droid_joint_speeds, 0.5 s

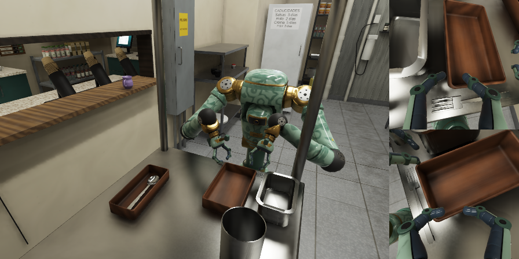R joints 46 27 -32 113 -114 95 -104, 402 -42 66, 21 53 -82, 94 -35 1, 21, tips 0 -16 84, 0 15 85. L joints 45 34 -45 136 -147 100 -29, 376 63 68, 63 -21 -75, -14 -98 15, 22, tips 0 16 96, 0 -16 97. Torso joints 459. Camera 1071 159 525, -81 -39 -43, -44 90 1

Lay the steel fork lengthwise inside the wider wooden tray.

[-0.33, 0.25, 0.13, 0.24, 0.43, -0.04, -0.57, 0.74, 0.000, 0.000, 0.000, 0.000, 0.000, 0.000, 0.07, 0.06, -0.05, -0.01, 0.06, -0.02, 0.07, 0.74, 0.000, 0.000, 0.000, 0.000, 0.000, 0.000, -0.002]
